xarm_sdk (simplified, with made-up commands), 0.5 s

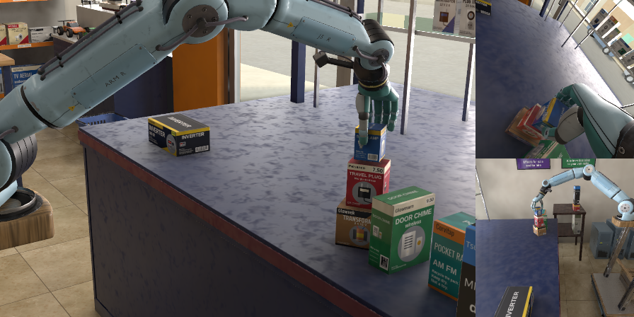R 968 -210 249, 0 0 -100, 83 56 0, 50, tips 16 14 124, 21 79 125, 4 78 125, -13 79 121, -28 76 110. Camera -34 -1218 651, 53 79 -31, 83 -55 0
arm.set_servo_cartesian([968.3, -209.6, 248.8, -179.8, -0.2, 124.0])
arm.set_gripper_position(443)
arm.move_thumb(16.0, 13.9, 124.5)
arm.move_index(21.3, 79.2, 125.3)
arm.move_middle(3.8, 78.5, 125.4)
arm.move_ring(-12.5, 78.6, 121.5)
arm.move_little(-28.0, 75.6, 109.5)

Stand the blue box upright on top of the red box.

arm.set_servo_cartesian([968.3, -209.2, 240.9, -179.8, -0.1, 124.0])
arm.set_gripper_position(310)
arm.move_thumb(16.2, 24.9, 123.1)
arm.move_index(21.2, 74.6, 125.0)
arm.move_middle(4.5, 72.8, 124.2)
arm.move_ring(-12.5, 77.2, 121.2)
arm.move_little(-27.9, 75.1, 109.4)
